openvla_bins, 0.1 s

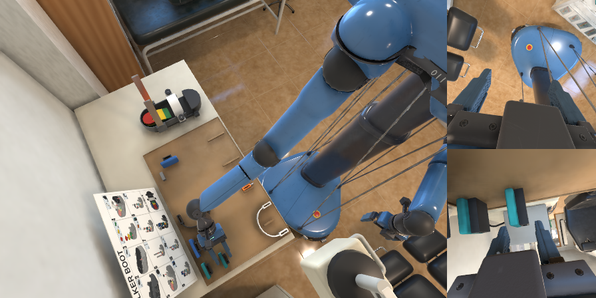R -3 408 965, 41 87 28, 87 -47 16, 43. L 582 296 968, 1 34 94, -78 -59 22, 94. Base. Camera 1121, -1 -34 -94

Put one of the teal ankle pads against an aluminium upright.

128 130 133 128 128 128 117 128 128 128 128 128 128 255 128 128 128
